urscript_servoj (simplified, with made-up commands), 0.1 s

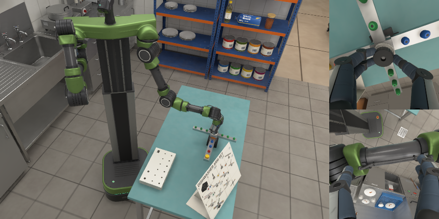R joints -4 81 129 -3 110 2, 253 -201 1658, 0 0 -100, 100 0 0, 126, tips 0 -75 146, 12 74 147, -12 74 147. L joints 59 17 76 -36 -78 -111, 297 699 996, 0 -1 -100, -57 82 -1, 30, tips 0 24 144, 12 -24 146, -12 -23 146. Torso joints 844. Base. Camera 1565 55 2451, -72 14 -68, 16 99 3
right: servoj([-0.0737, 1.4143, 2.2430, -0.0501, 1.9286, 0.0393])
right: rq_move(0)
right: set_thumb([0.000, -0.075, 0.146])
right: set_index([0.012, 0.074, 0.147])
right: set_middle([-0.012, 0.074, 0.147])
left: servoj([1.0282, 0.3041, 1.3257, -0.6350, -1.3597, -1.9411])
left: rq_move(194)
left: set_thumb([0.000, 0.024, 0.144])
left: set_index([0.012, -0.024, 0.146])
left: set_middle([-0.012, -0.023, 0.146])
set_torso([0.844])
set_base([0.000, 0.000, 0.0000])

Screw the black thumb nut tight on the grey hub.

right: servoj([-0.0727, 1.4139, 2.2432, -0.0498, 1.9289, 0.0382])
left: servoj([1.0893, 0.2058, 1.4609, -0.3363, -1.0431, -2.6016])
left: rq_move(224)
left: set_thumb([0.000, 0.010, 0.140])
left: set_index([0.012, -0.013, 0.143])
left: set_middle([-0.012, -0.013, 0.143])
set_base([0.000, 0.000, -0.0004])
